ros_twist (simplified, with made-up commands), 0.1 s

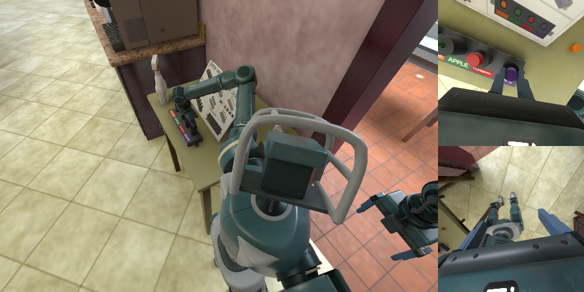R 279 -138 361, -1 0 -100, 0 -100 0, 110. L -56 620 129, 22 9 -97, 37 -93 0, 25. Base. Camera -165 -163 907, 20 59 -78, 95 -30 1

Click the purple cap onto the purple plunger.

right_twist: {linear: {x: 0.000, y: 0.000, z: 0.000}, angular: {x: 0.00, y: 0.00, z: 0.00}}
right_gripper: {position: 0.110}
left_twist: {linear: {x: -0.002, y: -0.002, z: -0.010}, angular: {x: 0.00, y: 0.00, z: 0.00}}
left_gripper: {position: 0.036}
cmd_vel: {linear: {x: 0.000, y: 0.000}, angular: {z: 0.00}}
